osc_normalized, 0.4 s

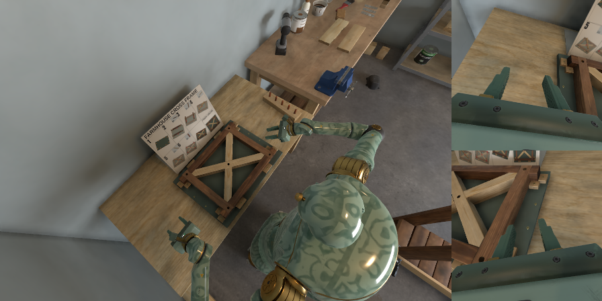R 461 -347 937, 74 34 -58, 42 -91 0, 42. L 516 318 997, 82 0 -58, 0 -100 0, 60. Base. Camera 247 231 1912, 31 -32 -89, -79 -62 -5

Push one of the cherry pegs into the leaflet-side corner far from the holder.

[-0.111, -0.569, 0.022, 0.013, -0.016, -0.319, 0.32, 0.000, 0.000, 0.000, 0.000, 0.000, 0.000, -0.08, 0.000, 0.000, 0.000]
